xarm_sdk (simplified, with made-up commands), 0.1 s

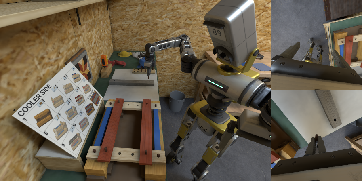R 151 -488 192, 0 -1 -100, -81 -59 1, 10. L 387 264 389, 0 0 -100, 46 -89 -1, 110. Base. Camera 729 268 737, -41 -69 -60, -85 52 -1
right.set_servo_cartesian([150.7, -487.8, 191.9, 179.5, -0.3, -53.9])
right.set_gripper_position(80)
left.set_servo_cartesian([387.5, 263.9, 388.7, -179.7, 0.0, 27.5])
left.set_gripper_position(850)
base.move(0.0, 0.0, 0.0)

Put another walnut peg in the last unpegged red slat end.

right.set_servo_cartesian([183.6, -445.2, 199.9, 179.9, 0.1, -52.4])
right.set_gripper_position(0)
left.set_servo_cartesian([387.5, 263.6, 389.0, -179.7, 0.1, 27.5])
